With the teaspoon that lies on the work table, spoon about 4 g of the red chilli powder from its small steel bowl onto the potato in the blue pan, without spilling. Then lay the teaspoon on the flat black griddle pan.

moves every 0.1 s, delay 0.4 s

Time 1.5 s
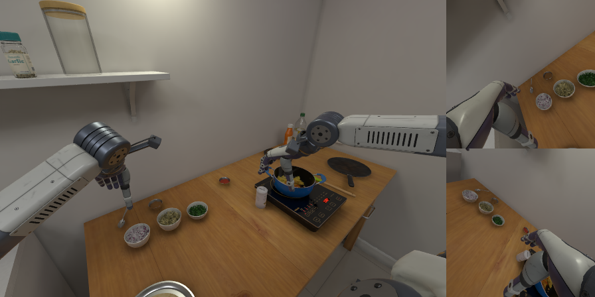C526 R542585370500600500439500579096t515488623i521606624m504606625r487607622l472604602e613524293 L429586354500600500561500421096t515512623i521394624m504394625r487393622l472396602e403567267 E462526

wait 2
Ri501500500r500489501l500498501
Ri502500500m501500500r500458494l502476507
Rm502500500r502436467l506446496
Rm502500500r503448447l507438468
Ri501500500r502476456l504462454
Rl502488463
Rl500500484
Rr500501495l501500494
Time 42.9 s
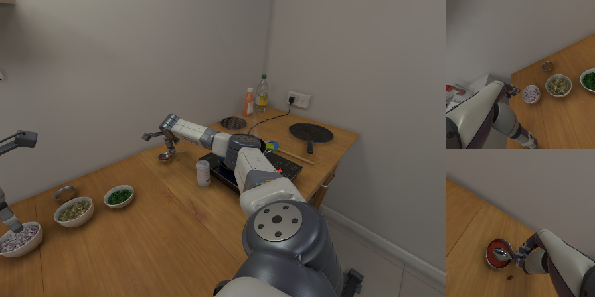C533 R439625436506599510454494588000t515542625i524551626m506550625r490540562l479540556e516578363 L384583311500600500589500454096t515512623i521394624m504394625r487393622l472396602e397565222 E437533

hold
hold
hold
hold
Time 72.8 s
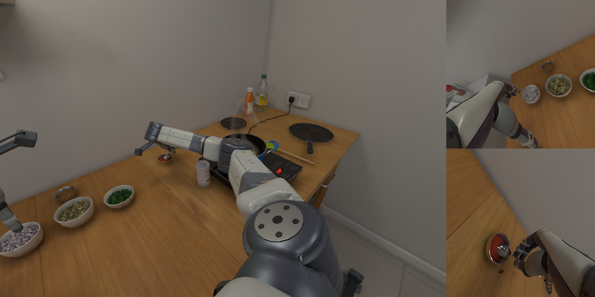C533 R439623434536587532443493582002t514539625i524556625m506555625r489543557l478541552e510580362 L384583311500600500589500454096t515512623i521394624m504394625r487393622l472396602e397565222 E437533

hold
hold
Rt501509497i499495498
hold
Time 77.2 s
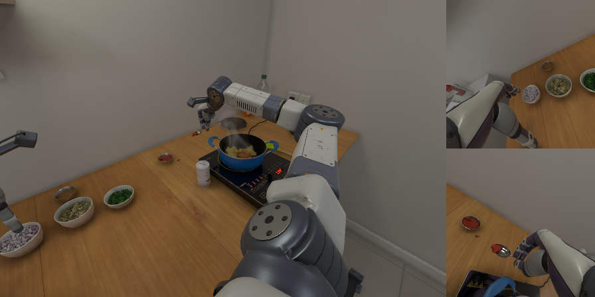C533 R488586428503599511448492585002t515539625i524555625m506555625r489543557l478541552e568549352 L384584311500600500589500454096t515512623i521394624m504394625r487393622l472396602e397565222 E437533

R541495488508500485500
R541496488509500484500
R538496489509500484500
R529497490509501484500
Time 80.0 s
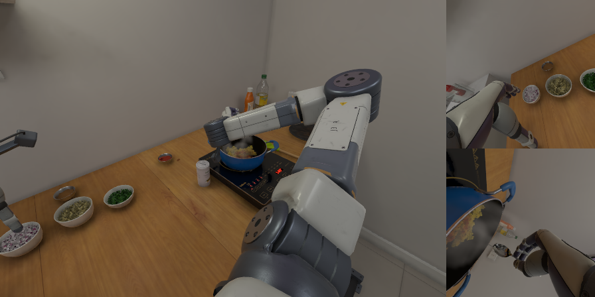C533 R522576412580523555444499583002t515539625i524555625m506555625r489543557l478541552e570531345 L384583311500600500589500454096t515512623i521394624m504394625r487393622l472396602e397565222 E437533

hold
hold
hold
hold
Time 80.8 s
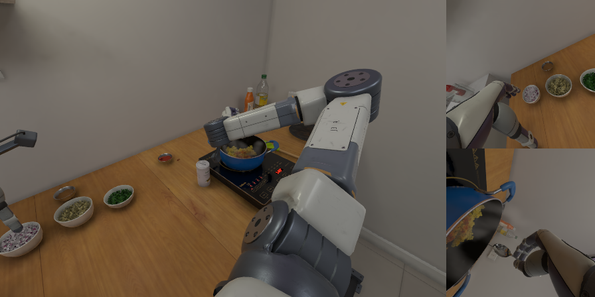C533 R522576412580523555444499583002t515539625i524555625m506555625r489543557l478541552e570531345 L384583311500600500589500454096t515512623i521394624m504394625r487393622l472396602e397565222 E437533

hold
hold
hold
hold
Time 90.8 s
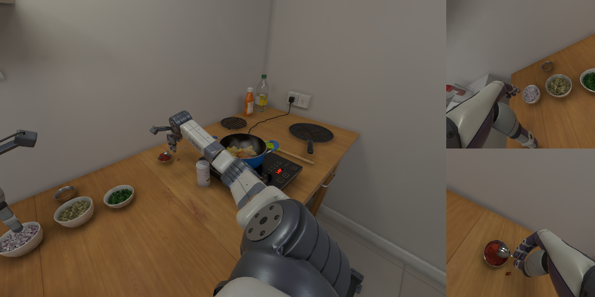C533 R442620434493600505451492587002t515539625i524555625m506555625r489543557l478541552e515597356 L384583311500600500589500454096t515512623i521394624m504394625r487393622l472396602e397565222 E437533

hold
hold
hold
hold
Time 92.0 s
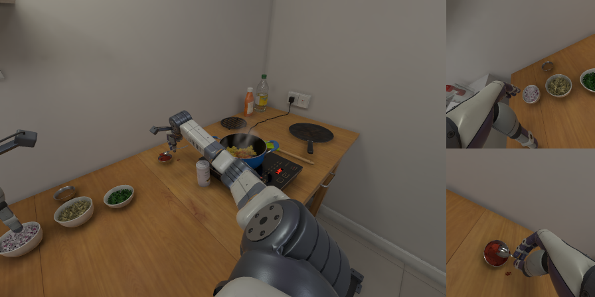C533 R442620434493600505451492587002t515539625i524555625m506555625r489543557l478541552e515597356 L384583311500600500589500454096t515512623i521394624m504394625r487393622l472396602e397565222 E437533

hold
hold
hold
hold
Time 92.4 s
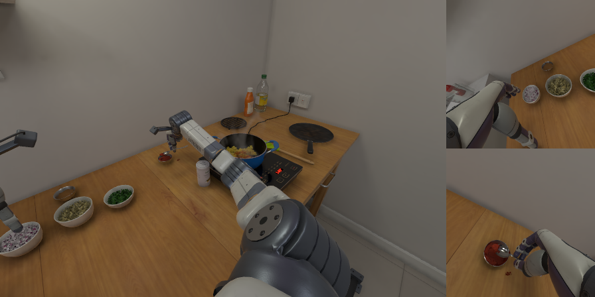C533 R442620434493600505451492587002t515539625i524555625m506555625r489543557l478541552e515597356 L384583311500600500589500454096t515512623i521394624m504394625r487393622l472396602e397565222 E437533

hold
hold
hold
hold
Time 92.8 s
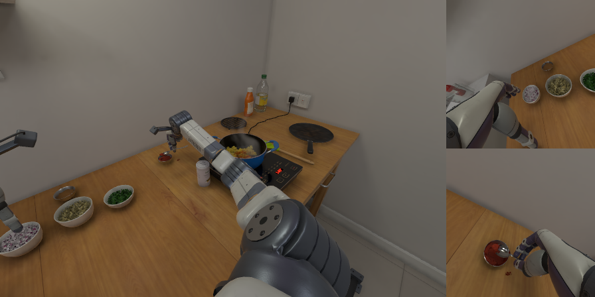C533 R442620434493600505451492587002t515539625i524555625m506555625r489543557l478541552e515597356 L384583311500600500589500454096t515512623i521394624m504394625r487393622l472396602e397565222 E437533

hold
hold
hold
hold
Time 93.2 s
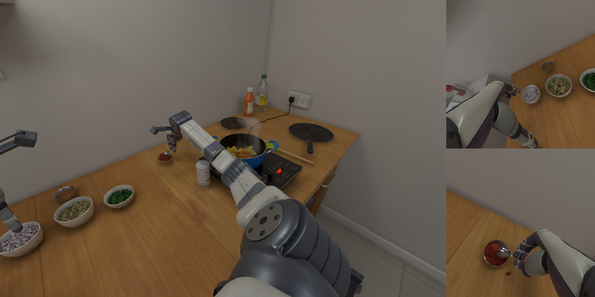C533 R442620434493600505451492587002t515539625i524555625m506555625r489543557l478541552e515597356 L384583311500600500589500454096t515512623i521394624m504394625r487393622l472396602e397565222 E437533

hold
hold
hold
hold
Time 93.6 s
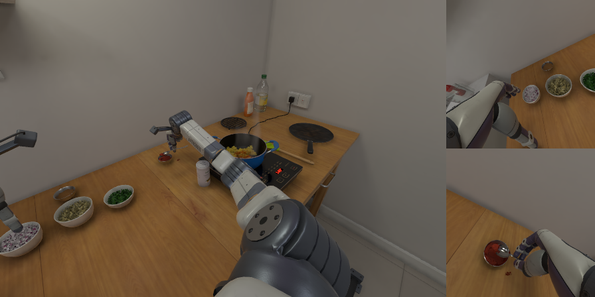C533 R442620434493600505451492587002t515539625i524555625m506555625r489543557l478541552e515597356 L384583311500600500589500454096t515512623i521394624m504394625r487393622l472396602e397565222 E437533

hold
hold
hold
hold
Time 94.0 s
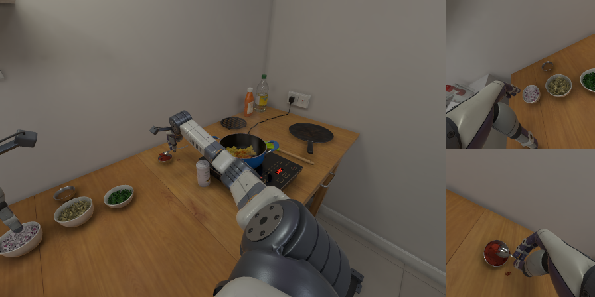C533 R442620434493600505451492587002t515539625i524555625m506555625r489543557l478541552e515597356 L384583311500600500589500454096t515512623i521394624m504394625r487393622l472396602e397565222 E437533

hold
hold
hold
hold
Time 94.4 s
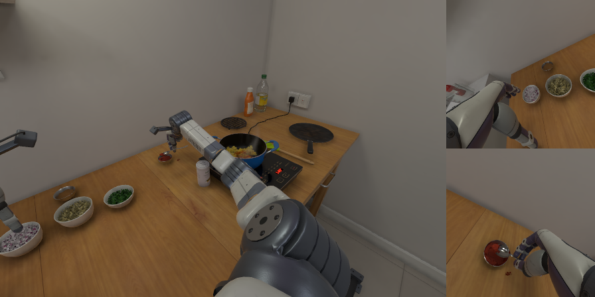C533 R442620434493600505451492587002t515539625i524555625m506555625r489543557l478541552e515597356 L384583311500600500589500454096t515512623i521394624m504394625r487393622l472396602e397565222 E437533

hold
hold
hold
hold
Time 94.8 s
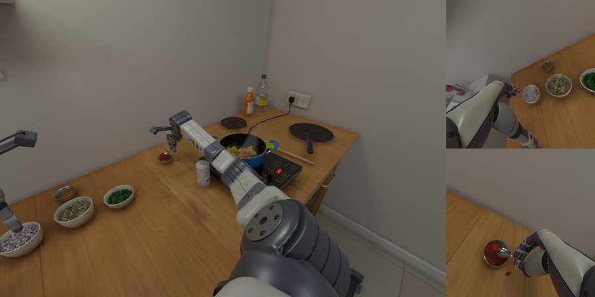C533 R442620434493600505451492587002t515539625i524555625m506555625r489543557l478541552e515597356 L384583311500600500589500454096t515512623i521394624m504394625r487393622l472396602e397565222 E437533

hold
hold
hold
hold
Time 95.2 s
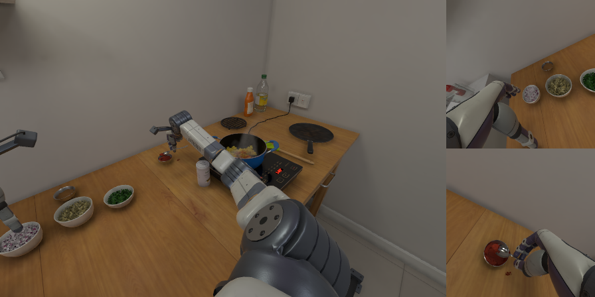C533 R442620434493600505451492587002t515539625i524555625m506555625r489543557l478541552e515597356 L384583311500600500589500454096t515512623i521394624m504394625r487393622l472396602e397565222 E437533

hold
hold
hold
hold
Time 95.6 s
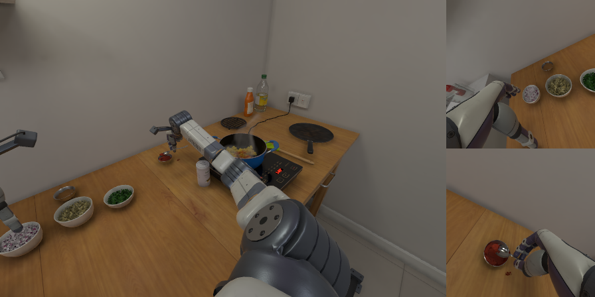C533 R442620434493600505451492587002t515539625i524555625m506555625r489543557l478541552e515597356 L384583311500600500589500454096t515512623i521394624m504394625r487393622l472396602e397565222 E437533

R505490499
R510478499499500500500
R517467498
R523462497
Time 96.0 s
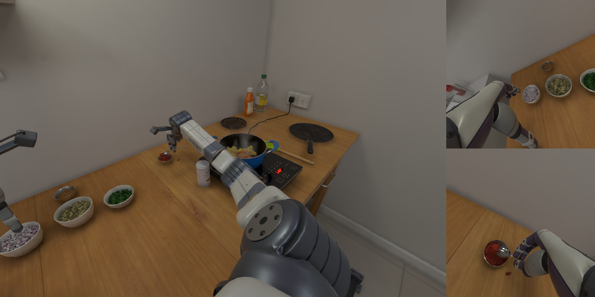C533 R442620434493600505451492587002t515539625i524555625m506555625r489543557l478541552e515597356 L384583311500600500589500454096t515512623i521394624m504394625r487393622l472396602e397565222 E437533

R531462496500500499500
R538466495501500498500
R544472493502500497500
R547476493502500496500
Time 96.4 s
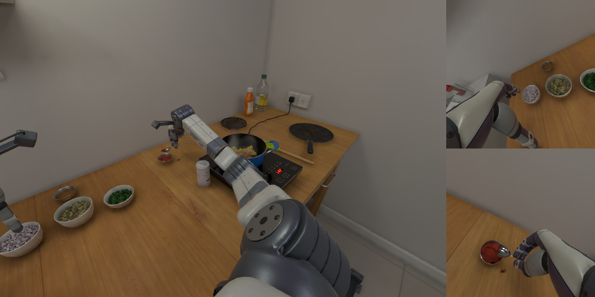C533 R447610433493600504451493587002t515539625i524555625m506555625r489543557l478541552e520593358 L384583311500600500589500454096t515512623i521394624m504394625r487393622l472396602e397565222 E437533

R548477493501500496500
R548477493501500496500
R548477492502500495500
R548479492502500495500
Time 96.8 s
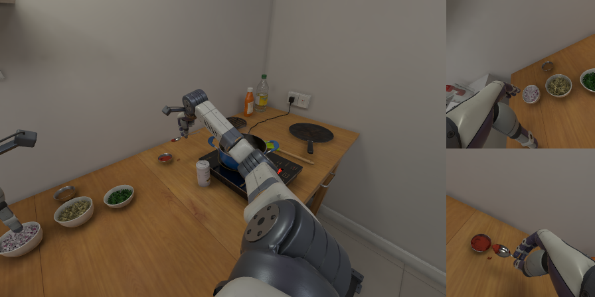C533 R463597431496600507451492587002t515539625i524555625m506555625r489543557l478541552e535589359 L384583311500600500589500454096t515512623i521394624m504394625r487393622l472396602e398565222 E437533

R548481492503501493500
R548483492504501491500
R546487491506500489500
R545490491507500487500
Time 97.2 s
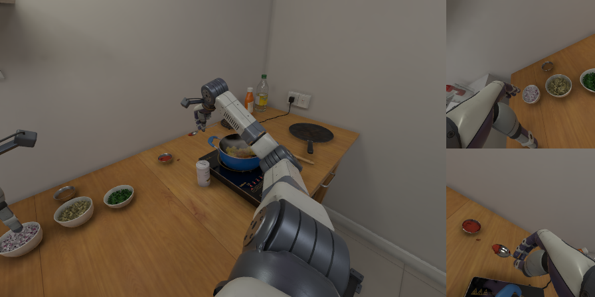C533 R484587428502599510450492587002t515539625i524555625m506555625r489543557l478541552e549585356 L384583311500600500589500454096t515512623i521394624m504394625r487393622l472396602e397565222 E437533

R543493491507501485500
R542496490508501484500
R541497489509500483500
R539498489509500483500
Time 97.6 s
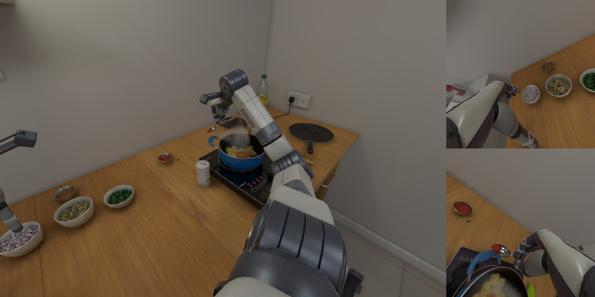C533 R504580424515597518450492586002t515539625i524555625m506555625r489543557l478541552e554590353 L384583311500600500589500454096t515512623i521394624m504394625r487393622l472396602e397565222 E437533

R531498490508501484500
R520498492508501484500
R508498493509500483500
R500498493509500483500
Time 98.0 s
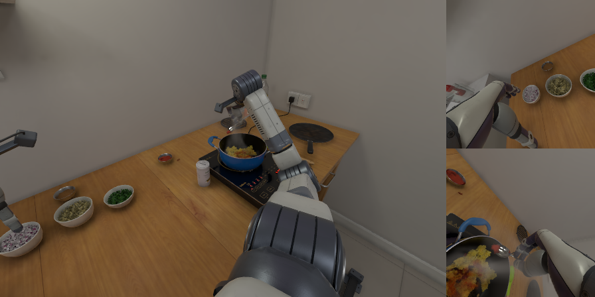C533 R522578420536588530448492585002t515539625i524555625m506555625r489543557l478541552e559596347 L384583311500600500589500454096t515512623i521394624m504394625r487393622l472396602e397565222 E437533

R495499494509500484500
R493499494509500484500
R491500494509500484500e510491498
R491501494509500484500
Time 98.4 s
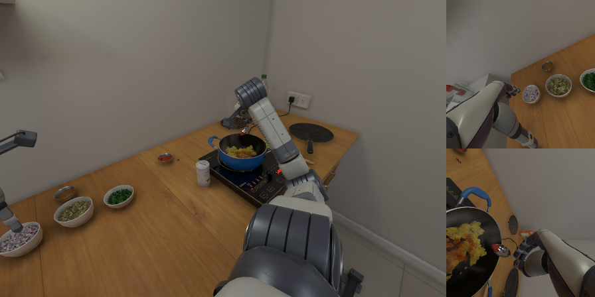C533 R530576417556573540447494585002t515539625i524555625m506555625r489543557l478541552e564598344 L384583311500600500589500454096t515512623i521394624m504394625r487393622l472396602e397565222 E437533

R490502494509500484500
R490502494509500485500
R490502495509500484500
R491503495508500485500
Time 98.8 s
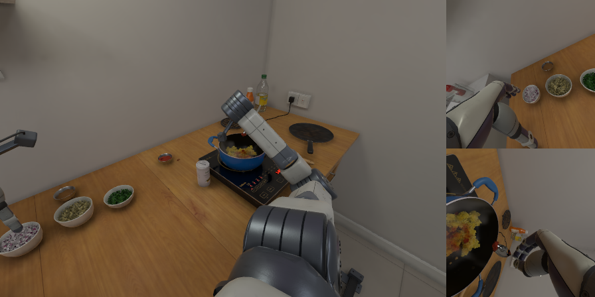C533 R527575415570552548446495584002t515539625i524555625m506555625r489543557l478541552e568595342 L384583311500600500589500454096t515512623i521394624m504394625r487393622l472396602e397564222 E437533

R494502497505500491500
hold
R500500500
R500500500500500500500
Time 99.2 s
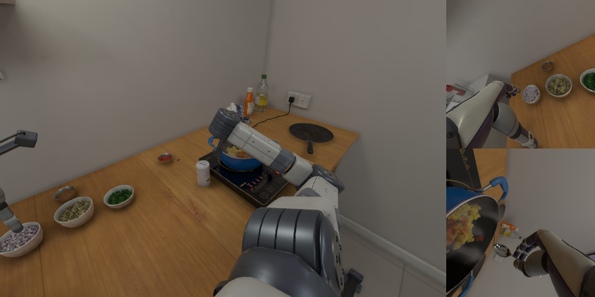C533 R524575413580528554445497583002t515539625i524555625m506555625r489543557l478541552e570591343 L384583311500600500589500454096t515512623i521394624m504394625r487393622l472396602e397565222 E437533

hold
R500500500
hold
hold
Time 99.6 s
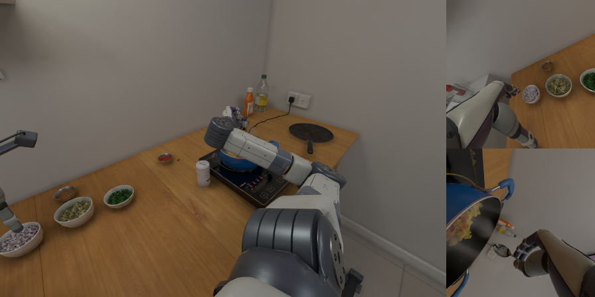C533 R523575412581522554445497583002t515539625i524555625m506555625r489543557l478541552e570590343 L384583311500600500589500454096t515512623i521394624m504394625r487393622l472396602e397565222 E437533

hold
hold
hold
hold
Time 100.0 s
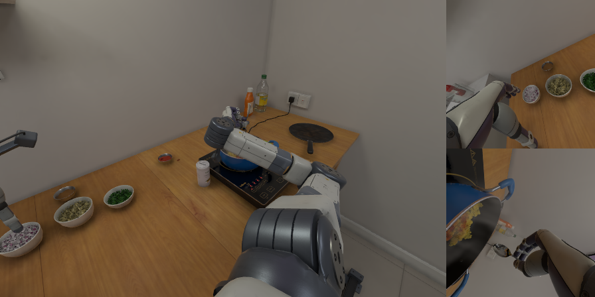C533 R523575412581522554445497583002t515539625i524555625m506555625r489543557l478541552e570590343 L384583311500600500589500454096t515512623i521394624m504394625r487393622l472396602e397565222 E437533

hold
hold
hold
hold
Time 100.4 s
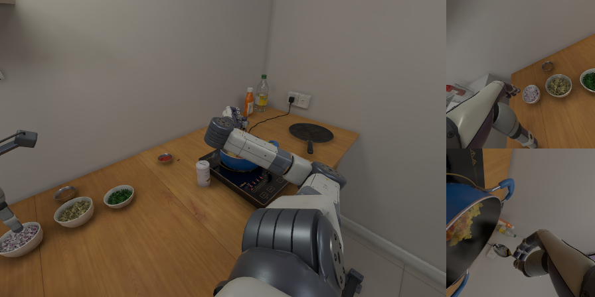C533 R523575412581522554445497583002t515539625i524555625m506555625r489543557l478541552e570590343 L384583311500600500589500454096t515512623i521394624m504394625r487393622l472396602e397565222 E437533

hold
hold
hold
hold
